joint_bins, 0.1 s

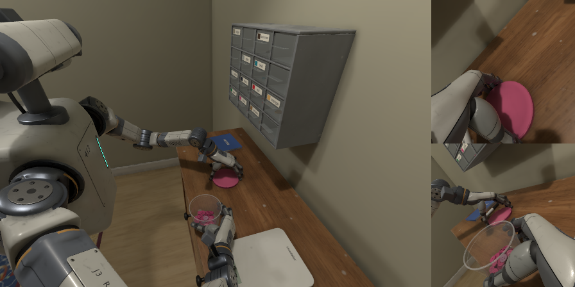R joints 70 55 -119 96 -150 -35 -78, 364 -46 43, -35 87 -35, 91 40 8, 90, tips 16 -7 124, 20 99 126, 4 96 125, -13 93 121, -27 94 108. L joints 27 34 -33 106 29 -72 24, 487 136 11, 3 -1 -100, -97 25 -3, 96, tips 15 15 122, 21 -108 123, 4 -108 124, -13 -104 121, -28 -100 105. Torso joints 537. Camera 272 -451 592, 23 80 -55, 96 -28 0

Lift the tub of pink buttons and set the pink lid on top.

128 128 128 128 128 128 128 194 128 128 128 128 128 128 128 128 128 128 128 128 128 128 128 128 128 128 128 128 128 128 248 128 128 128 128 128 128 128 128 128 128 128 128 128 128 128 128
